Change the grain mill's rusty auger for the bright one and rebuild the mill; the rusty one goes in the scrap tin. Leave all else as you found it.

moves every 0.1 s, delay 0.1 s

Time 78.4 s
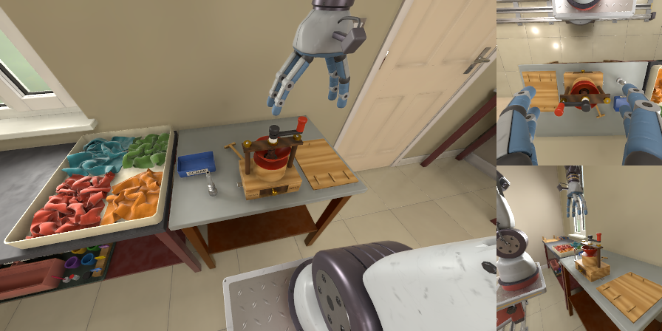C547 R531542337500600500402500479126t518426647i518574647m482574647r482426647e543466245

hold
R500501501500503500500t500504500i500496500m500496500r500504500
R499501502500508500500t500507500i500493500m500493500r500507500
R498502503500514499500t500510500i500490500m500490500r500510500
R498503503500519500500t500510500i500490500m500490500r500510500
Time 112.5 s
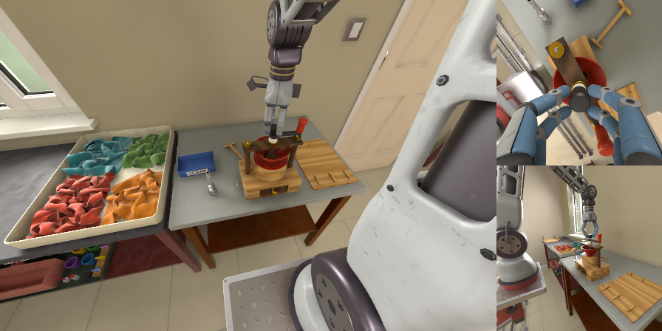C547 R520576362500600500545500589025t518480647i518521646m482521646r482479647e537469281

R500500500500557500500
R500500500500557500500
R500500500500558500500
R500500500500558500500
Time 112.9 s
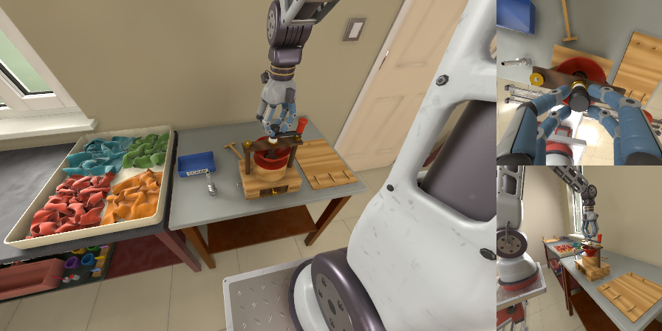C547 R520576362500600500593500537025t518480647i518521646m482521646r482479647e537469281

R500500500500558500500
R500499500500558499500
R500499500500558499500
R499500500500557500500
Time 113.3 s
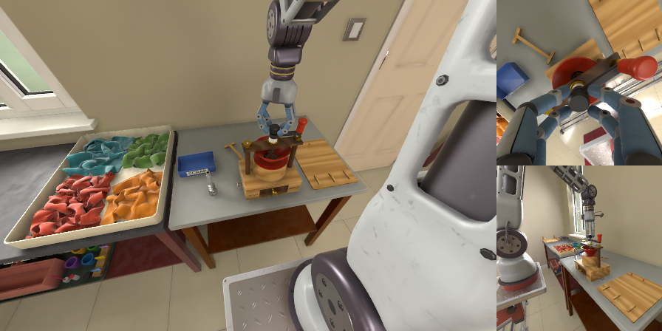C547 R520575362500600500585500447025t518480647i518521646m482521646r482479647e537469281

R500501500501554500500
R500500500500547500500
R500499500500528500500
R500500500500511500500
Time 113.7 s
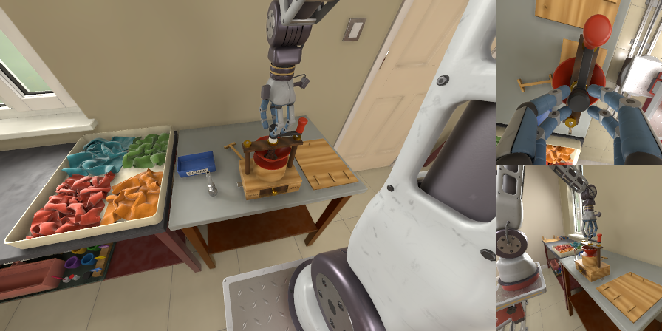C547 R520575362500600500539500408025t518480647i518521646m482521646r482479647e537469281

hold
hold
R500500500500497500500t500502500i500499500m500499500r500502500
R500500500500495500500t500505500i500496500m500495500r500505500
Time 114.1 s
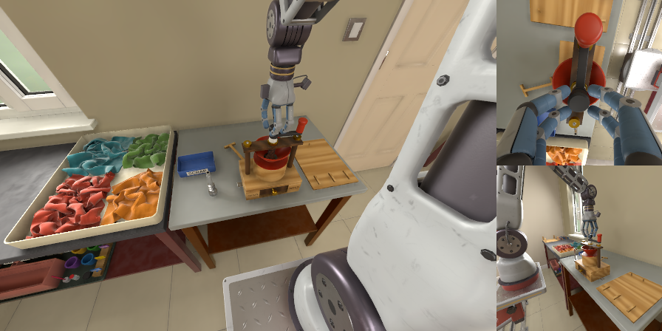C547 R520575362500600500537500407025t518480647i518521646m482521646r482480647e537469281

R500500500500489500500
R500500500500481500500t500505500i500496500m500495500r500505500
R500500500500466500500t501500500i500496500m500495500r500505500
R500500500500452500500t500499500i500496500m500495500r500505500
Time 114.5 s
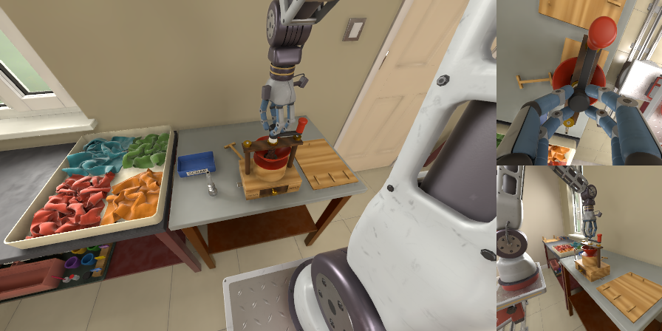C547 R520575362500600500555500416016t519485647i518517646m482516647r482484647e537469281

R500500500500444500500i500496500m500498500r500500499
R500500500500442500500t499501500i500499500r500503499
R500500500500442500500t500506498i500493497m500494497r500508497
R500500500500442500500t500511496i500487495m500487495r500514495
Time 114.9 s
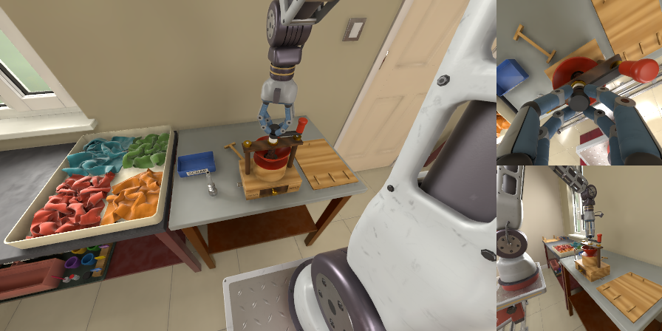C547 R520575362500600500600500491015t518485647i518515647m482512646r482487646e537469281

R500500500500442500500t500512495i500483493m500484493r500516494
R500499501500442500500r500514494
R500499501499442500500i500484493m500487494
R500499501499442500500
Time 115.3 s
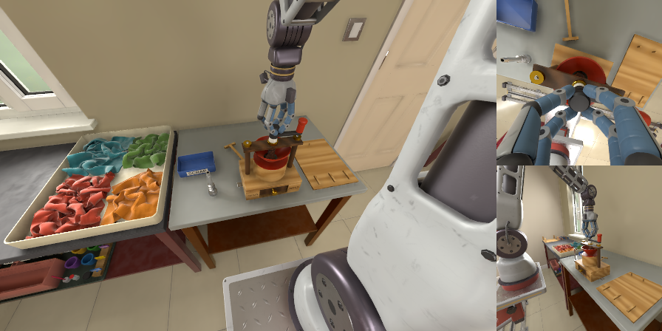C547 R520576362500600500580500559011t519487646i518514646m482510645r482490646e537469281

R499499500500442500500
R499499500500442500500
R499499500500442500500
R499499500499442500500
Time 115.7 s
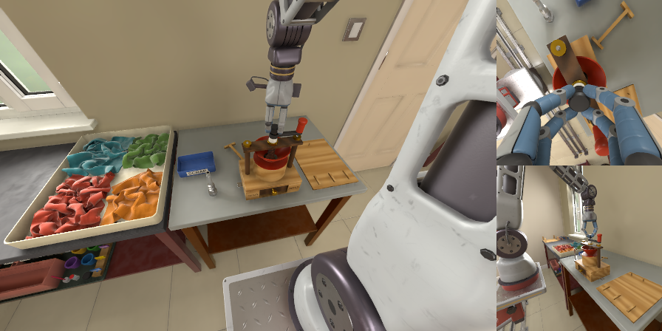C547 R520576362500600500510500599011t519487646i518514646m482510645r482490646e537469281

R499499500499442501500
R499499499500441501500
R499499499500442500500
R499499499500442500500
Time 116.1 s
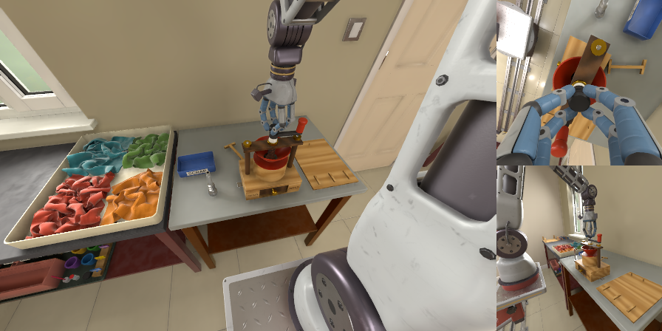C547 R521575363500600500426500567011t519487646i518514646m482510645r482490646e537469281

R499499499499442500500
R499499498499442500500
R499499498500442500500
R500499498500442500500
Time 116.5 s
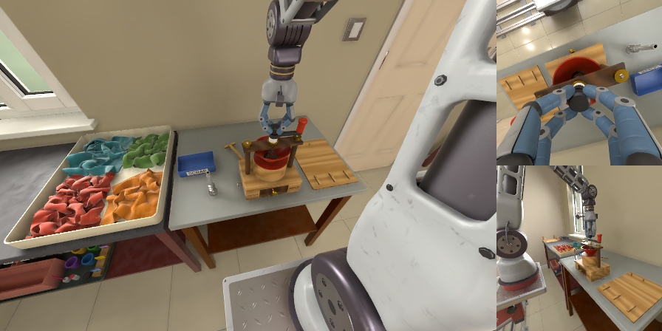C547 R520575363500600500401500490011t519487646i518513646m482510645r482490646e537469281

R500499498499442500500
R500499498499442500500
R500499498500442500500
R500499498500442500500
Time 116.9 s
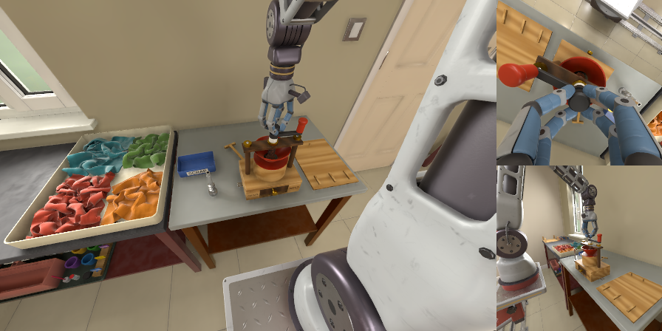C547 R520575362500600500433500426011t519487646i518513646m482510645r482490646e537469281

R500500499500445500500r500512495
R501500499499452500500
R501500499500470500500
hold
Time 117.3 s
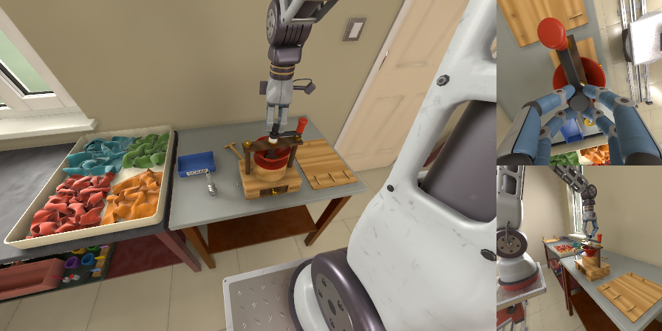C547 R520575362500600500499500400011t519487646i518513646m482510645r482490646e537469281

hold
hold
R500496500
R500491500
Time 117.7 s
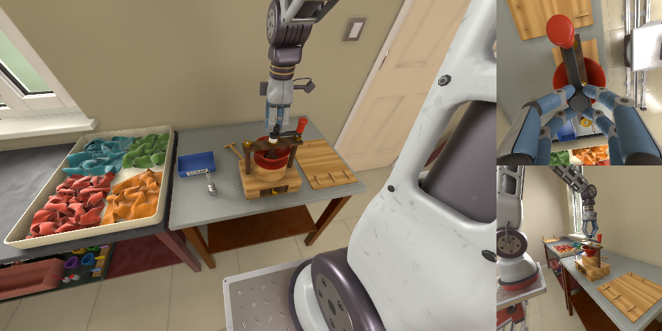C547 R520575362500600501504501400011t519487646i518513646m482510645r482490646e537469280

R501485500500502499500t499509496i500487494m500491496r500509496
R502482501500505499500t499507497i500490495m500493497r500507497
R505479504500512500500
R510479508500520500500i500489495
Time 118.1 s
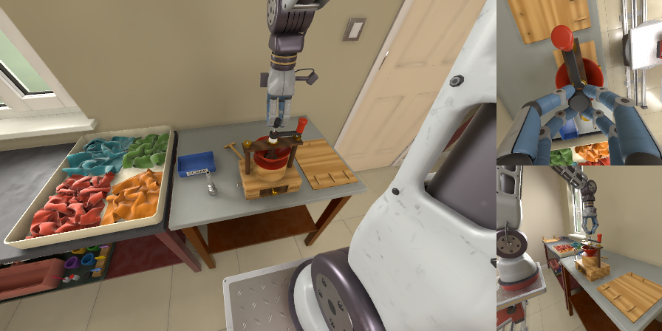C547 R521569363500600501499501400012t519486646i518514646m482510645r482489646e537468278

R519482514500529500500i500489496r500507498
R528487521500536500500
R537493527500540500500
R541498530500541500500t500509496i500487495m500491496r500509496
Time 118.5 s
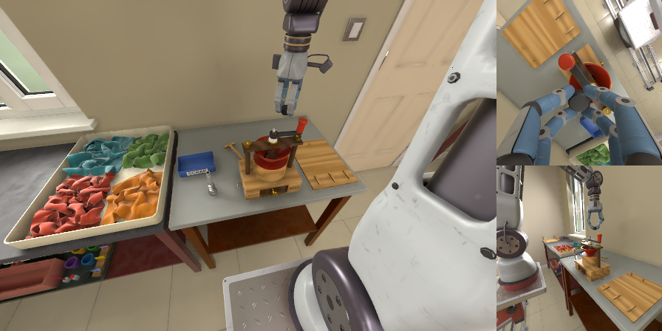C547 R532561371500600500449500414012t519486646i518514645m482510645r482489646e540469282

R543506532500541500500t500510496i500485494m500490495r500511495
R543512531500542500500t499511496i500484494m500488495r500512495
R540521529500544499500
R535529525500545499500
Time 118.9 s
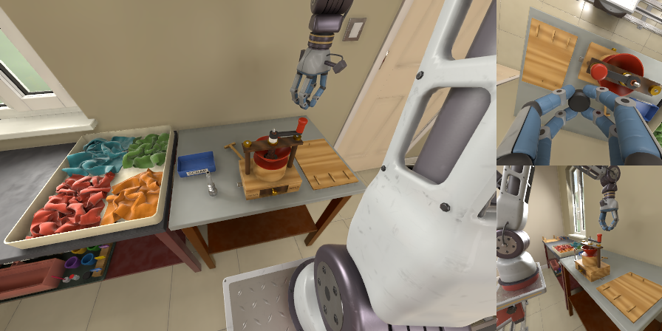C547 R548565382499600500412499452011t519487646i518513646m482510645r482490646e543472291

R528538521500546499500t499511495
R524542517501546500500
R519547514501546499500
R515551511501546499500
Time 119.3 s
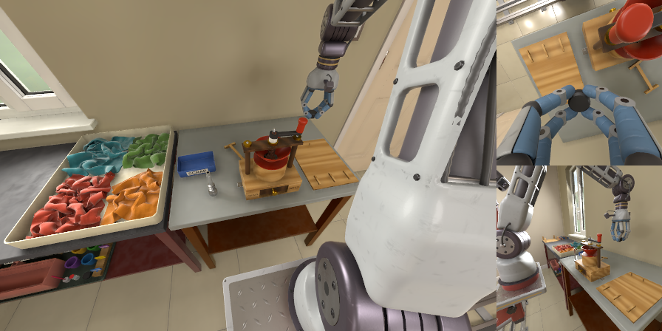C547 R560581391500600500401500516011t519487646i518513646m482510645r482490646e548478305

R511554508500545500500
R509554505500544500500
R506554504501541499500
R504551503501538499500
